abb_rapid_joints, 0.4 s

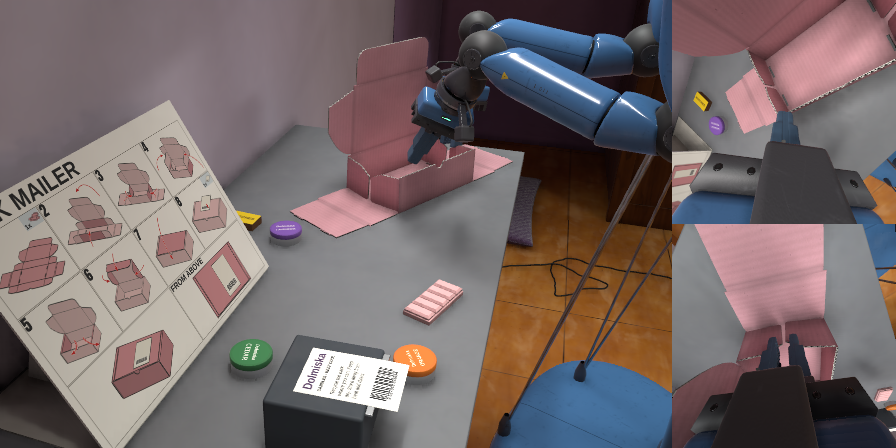R joints -23 9 90 9 -92 126, 475 -13 70, 6 20 -98, -98 21 -1, 17. L joints -2 -17 122 -1 -76 -51, 436 206 118, 49 0 -87, -70 -60 -39, 0. Torso joints 739. Base. Camera -116 1183 575, 53 -71 -47, -80 -60 1
T_ROB_R: MoveAbsJ [-22.6,9.4,90.3,9.1,-92.3,125.6], vmax, fine, tool0;
T_ROB_R: g_MoveTo 16.5;
T_ROB_L: MoveAbsJ [-2.2,-16.7,121.9,-1.1,-75.9,-51.2], vmax, fine, tool0;
T_ROB_L: g_MoveTo 0.0;
Set_torso [739.0];
Set_base [0.0,0.0,0.0];

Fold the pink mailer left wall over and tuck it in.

T_ROB_R: MoveAbsJ [-22.9,9.4,88.6,9.0,-91.6,125.6], vmax, fine, tool0;
T_ROB_R: g_MoveTo 18.0;
T_ROB_L: MoveAbsJ [5.2,-5.3,114.0,-1.0,-89.3,-44.0], vmax, fine, tool0;
Set_base [0.0,0.1,0.0];
